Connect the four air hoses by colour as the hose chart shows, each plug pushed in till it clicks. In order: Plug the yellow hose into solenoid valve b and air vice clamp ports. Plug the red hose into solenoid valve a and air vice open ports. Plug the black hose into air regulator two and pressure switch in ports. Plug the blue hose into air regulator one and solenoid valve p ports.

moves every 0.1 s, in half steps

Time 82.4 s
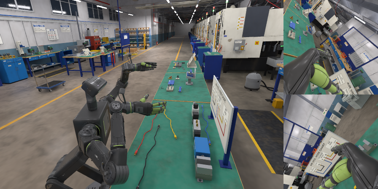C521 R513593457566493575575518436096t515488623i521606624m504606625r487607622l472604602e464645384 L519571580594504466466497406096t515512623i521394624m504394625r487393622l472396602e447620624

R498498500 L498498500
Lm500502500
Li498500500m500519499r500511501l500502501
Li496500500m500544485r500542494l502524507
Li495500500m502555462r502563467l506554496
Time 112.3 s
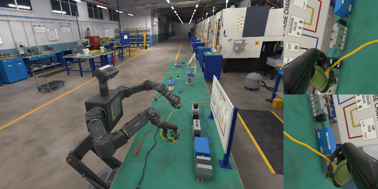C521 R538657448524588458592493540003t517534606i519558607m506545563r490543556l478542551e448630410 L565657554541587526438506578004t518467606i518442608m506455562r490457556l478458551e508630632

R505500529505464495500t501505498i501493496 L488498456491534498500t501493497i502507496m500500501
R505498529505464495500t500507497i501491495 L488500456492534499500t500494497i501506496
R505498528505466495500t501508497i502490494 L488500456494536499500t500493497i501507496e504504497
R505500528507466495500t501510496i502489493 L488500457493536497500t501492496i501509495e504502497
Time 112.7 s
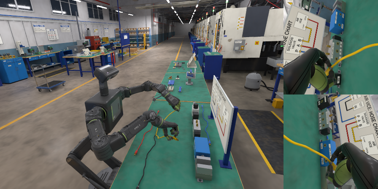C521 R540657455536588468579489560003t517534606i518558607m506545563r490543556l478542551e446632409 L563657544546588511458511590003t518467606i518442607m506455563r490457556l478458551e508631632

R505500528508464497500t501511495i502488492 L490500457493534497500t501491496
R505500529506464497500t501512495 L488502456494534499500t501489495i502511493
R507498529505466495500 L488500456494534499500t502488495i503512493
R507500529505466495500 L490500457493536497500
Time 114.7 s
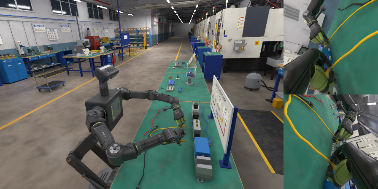C521 R555675472552584513515475596003t517533607i518558607m506545563r490543556l478542551e459648417 L565676512540584464532524592003t518467607i518442608m506455562r490457556l478458551e515648613

hold
R509500506500504498500 L504500489500496500500
R519504513500508498500e512498508 L509504474500492500500
R523510516500510498500e516498511 L512512467500490500500
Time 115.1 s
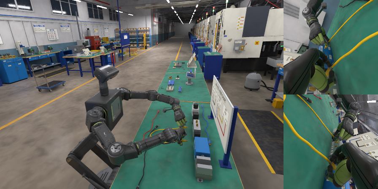C521 R558676473553584511519475595003t517533607i518558607m506545563r490543556l478542551e460648418 L567677508541584465528524593003t518467607i518442608m506455562r490457556l478458551e516648610

R525514516500512498500e517502513 L515518469500490500500
R524518510e517508515 L516522477500494498500
R523522502500504500500e517512517 L518526487500496498500
R520518498e515510516 L517522493
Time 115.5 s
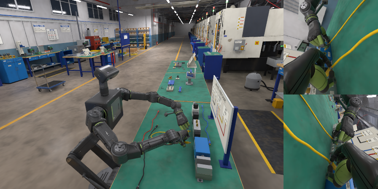C521 R563681474554584509523475594003t517533607i518558607m506545563r490543556l478542551e464649421 L571683503543584467524524594003t518467607i518442608m506455562r490457556l478458551e517650604

R516508499 L515512495
R514502497 L514504497
R514498497 L514498497
R514498497 L513498495
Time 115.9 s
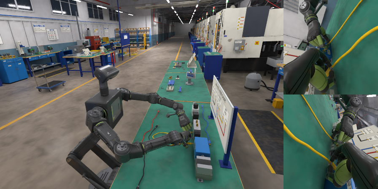C521 R567682474554584509523475594003t517533607i518558607m506545563r490543556l478542551e466650424 L575684502543584467524524594003t518467607i518442608m506455562r490457556l478458551e518651601

R512496498500500498500 L512496498500500498500
R506492499498502490500 L507490505498502490500
R500488498497504482500 L502484510495504485500
R498490498497502486500 L502488510496504489500t500492497i502507496
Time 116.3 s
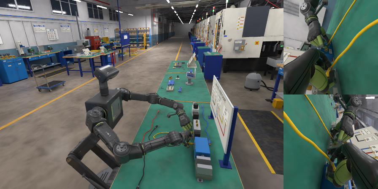C521 R569681473561579507523475594003t517533607i518558607m506545563r490543556l478542551e466651424 L577682503548580465528524593003t519467607i518442608m506455562r490457556l478458551e517652601

R498494500 L501494506t500491496i502509495m500500501
Lt500489495i502510494
Lt500488494i501511493
Rt501506497i501493496 Lt501485492i502514491
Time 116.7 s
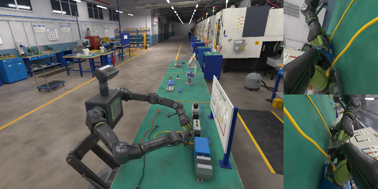C521 R569681473561579507522474594003t517533607i518558607m506545563r490543556l478542551e465651423 L577682503548580464529524593003t518467607i518442608m506455563r490457556l478458551e517652602

R502496500t501509496i502491495 L502496502t502479488i504519487
R506496499 L506496501t502478487
R508496499t501511495i502489494 L510496500i504520486
R509498496t501513494i502487493 L512496500
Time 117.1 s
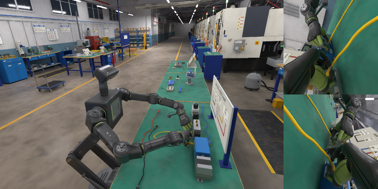C521 R569681473561579507522475594003t519533606i518558607m506545563r490543556l478542551e466652424 L577682503548580464529524593003t519466607i519442608m506455563r490457556l478458551e517653600

R509498496t501515492i503485491 L510496500500498498500
Rt500517491i503484490
Rt500519490i502482488
Rt501521488i504481486
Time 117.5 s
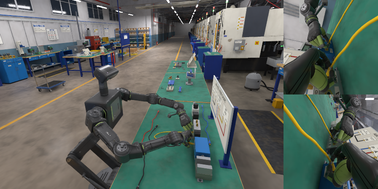C521 R570681473561579507522475594003t519534607i519558607m506545563r490543556l478542551e466652425 L578682503549580464529524593003t519466607i519442608m506455563r490457556l478458551e517653600

hold
hold
hold
Rt500520488i504481487 Lt501480487i504519487
Rt500510495i502490495 L505496503t500490495i502510495
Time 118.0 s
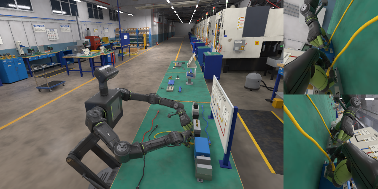C521 R570681473561579507522475594003t519534607i518558607m506545563r490543556l478542551e467652425 L578682503549580464529524593003t519466607i519442608m506455563r490457556l478458551e517653600

R502498498500500500500t500499500i500499500 L505496503500500500500t500501500i500501500
R502498498500498500500t500497500i499502500 L503498504t500503500i499498500
R500500498t500496501i499504500 L499498504t500504501i499496500
R494500503498498502500t500498500 L492500503500498502500
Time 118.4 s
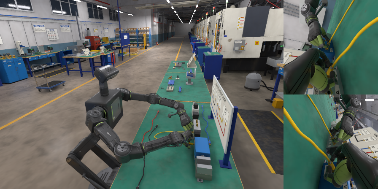C521 R571681472561579507521475594008t519530607i518561607m506545563r490543556l478542551e467652425 L579682503549580464529524593008t520470607i518439608m506455563r490457556l478458551e517653600

R485498509501500504500 L482498501501496504500t500501500
R484496511501502504500 L478496502501494504500
R485498509501504504500 L482496501501494504500e500488510
R491496506 L490498502t499499499i500499500m500501503r500502502l500501501
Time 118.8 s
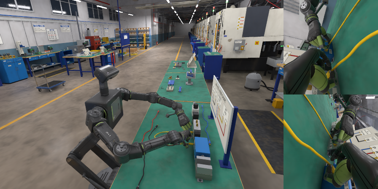C521 R568681474559580507523475594009t519530607i518562608m506545563r490543556l478542551e466651423 L575682503548581467525524594009t520470607i518438608m506455563r490457556l478458551e517651603

Lm500501505r500502504l500500503
Lm500500506l500501503
Lt499500500m500500506r500501506l501503504
Rt498506499i500495500m500499512r500497510l501497509 Lt499495500i500505500m500501507r500501507l501502506
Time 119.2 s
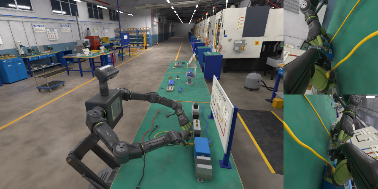C521 R568681474559581507524475594008t519530607i518562608m506545563r490543556l478541551e465651423 L575683503548581467524524594008t519469607i518437608m506456571r490459562l478461555e517651603

R498498500 L498496500
R500498500t499500499i501495500 L500496500t499499500i500505500
Ri501495500 L502496500t499502500i500505500
R502496502t500497500i501495500 Li501505500
